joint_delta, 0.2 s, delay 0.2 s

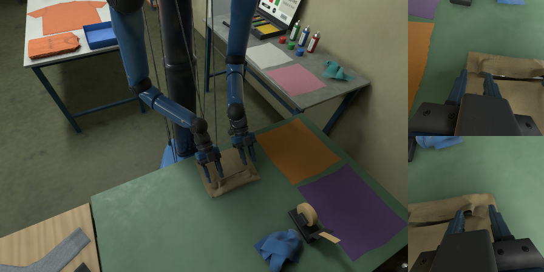R joints -30 -13 99 -30 -47 43, 475 -79 206, 73 1 -68, 1 -100 0, 48. L joints -28 -15 102 -26 -49 34, 464 95 208, 70 0 -71, -6 -100 -6, 34. Torso joints 800. Base. Camera 834 -309 1007, -56 27 -78, 42 91 2

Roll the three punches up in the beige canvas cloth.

R513521538576406422513 L535505567610365280500 B500500500
